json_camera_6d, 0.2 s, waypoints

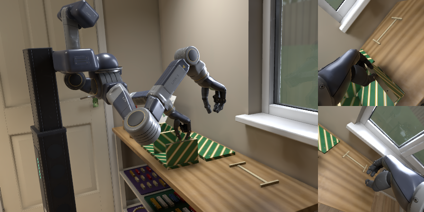R 207 12 1078, 6 98 20, 92 -14 38, 14, tips 15 32 125, 23 61 126, 6 61 126, -10 40 66, -22 39 60. L 117 151 1359, 6 98 19, -100 7 -4, 5, tips 13 -32 124, 15 -62 125, 6 -43 74, -10 -40 66, -22 -39 59. Base. Camera 1330, -6 -98 -20
{"right": {"position": [0.207, 0.012, 1.078], "rotation": [-0.398, -0.161, 0.903, 0.915, -0.135, 0.380], "gripper": 0.014, "thumb": [0.015, 0.032, 0.125], "index": [0.023, 0.061, 0.126], "middle": [0.006, 0.061, 0.126], "ring": [-0.010, 0.040, 0.066], "little": [-0.022, 0.039, 0.060]}, "left": {"position": [0.117, 0.151, 1.359], "rotation": [0.050, 0.190, -0.981, -0.997, 0.069, -0.037], "gripper": 0.005, "thumb": [0.013, -0.032, 0.124], "index": [0.015, -0.062, 0.125], "middle": [0.006, -0.043, 0.074], "ring": [-0.010, -0.040, 0.066], "little": [-0.022, -0.039, 0.059]}, "base": [0.000, 0.000, 0.000]}

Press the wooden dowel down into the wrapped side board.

{"right": {"position": [0.210, 0.013, 1.079], "rotation": [-0.398, -0.160, 0.903, 0.915, -0.131, 0.380], "gripper": 0.015, "thumb": [0.015, 0.032, 0.125], "index": [0.023, 0.061, 0.126], "middle": [0.006, 0.062, 0.126], "ring": [-0.010, 0.040, 0.066], "little": [-0.021, 0.039, 0.059]}, "left": {"position": [0.118, 0.151, 1.359], "rotation": [0.056, 0.196, -0.979, -0.997, 0.070, -0.043], "gripper": 0.007, "thumb": [0.020, -0.029, 0.126], "index": [0.016, -0.061, 0.125], "middle": [0.006, -0.043, 0.074], "ring": [-0.010, -0.040, 0.065], "little": [-0.021, -0.039, 0.059]}, "base": [0.001, 0.000, 0.000]}
